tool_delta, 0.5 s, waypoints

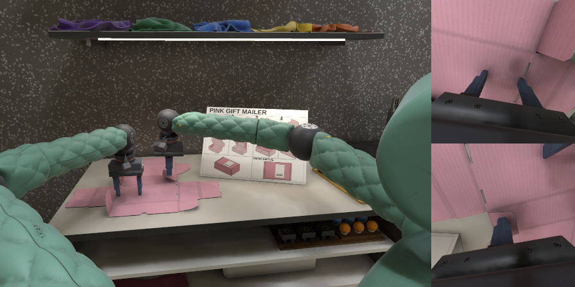R -184 465 1033, -3 100 -1, -99 -4 -12, 0. L -312 490 912, 0 100 1, -99 0 -12, 65. Base. Camera 505, 0 32 95, 100 0 0

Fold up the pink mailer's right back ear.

R499508522501499500500 L500499514501501501501 B500500500
